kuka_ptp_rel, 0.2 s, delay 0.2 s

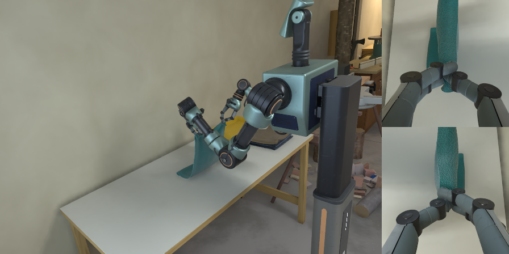R joints 24 -3 108 29 -111 10, 550 -108 308, 27 50 -82, 94 2 33, 0, tips 0 5 141, 12 -2 144, -12 16 145. L joints 26 -2 106 30 -111 11, 558 110 312, 27 -50 -82, -95 2 -33, 0, tips 0 4 144, 12 8 142, -12 -7 145. Torso joints 840. Base. Camera -445 1097 876, 68 -64 -35, -71 -70 -10

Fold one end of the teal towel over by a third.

R: PTP_REL {A1 -0.38, A2 -0.24, A3 0.39, A4 -0.26, A5 -0.05, A6 -0.09}
L: PTP_REL {A1 -0.34, A2 0.20, A3 0.12, A4 0.17, A5 0.22, A6 -0.08}
